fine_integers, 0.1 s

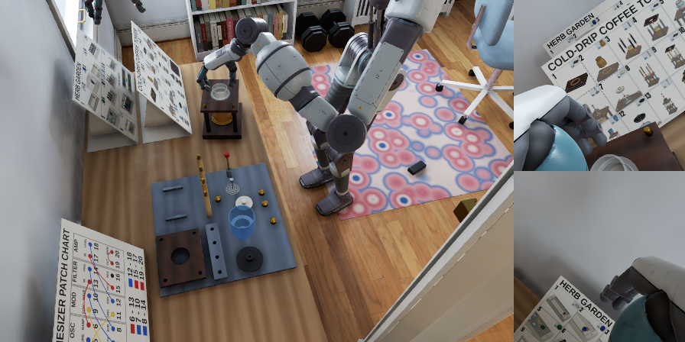R 817 -219 463, 0 0 -100, 100 0 0, 119, tips 21 -14 152, 30 130 154, 6 130 155. L 560 -62 207, 2 -2 -100, -97 25 -3, 63, tips 21 -16 153, 34 -99 155, 9 -100 154. Base. Camera 881 1011 1162, -24 -55 -80, -91 41 -1
81685,-21870,46339,22181,22202,-39,11900,2129,-1358,15191,2993,12962,15359,575,13030,15450,56050,-6164,20691,-19239,24735,-450,6295,2135,-1608,15337,3399,-9922,15481,906,-9965,15436,0,0,0

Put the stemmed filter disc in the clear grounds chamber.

81687,-21891,46242,22183,22203,-49,11900,2124,-1353,15192,2996,12954,15362,572,13023,15453,56203,-5532,22551,-19240,24732,-390,6291,2139,-1619,15339,3396,-9940,15481,900,-9986,15430,-2,-2,-2
